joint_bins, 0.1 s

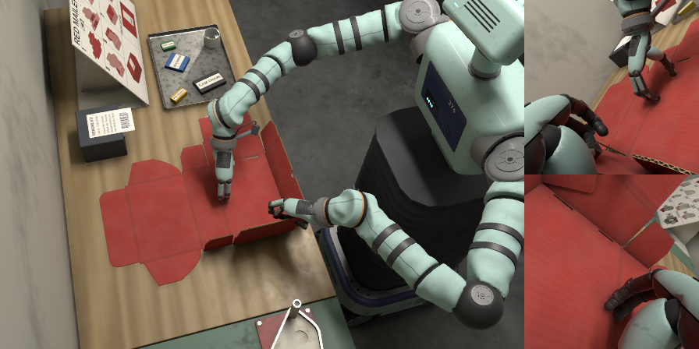R joints 74 30 -53 59 106 -70 -18, 619 -44 14, 1 0 -100, 34 94 0, 48, tips 11 8 104, 18 69 105, 4 68 105. L joints 73 69 -68 122 54 -54 73, 522 126 100, 24 -13 -96, -83 49 -27, 29, tips 11 -11 91, 13 -68 91, 5 -36 62. Torso joints 214. Base. Camera 798 652 1216, -20 -50 -85, -96 28 6

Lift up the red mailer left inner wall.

128 129 128 131 128 128 130 149 128 128 128 128 128 128 128 128 128 134 122 126 128 132 122 133 91 129 128 128 128 128 128 128 128 128 127 128 128 128
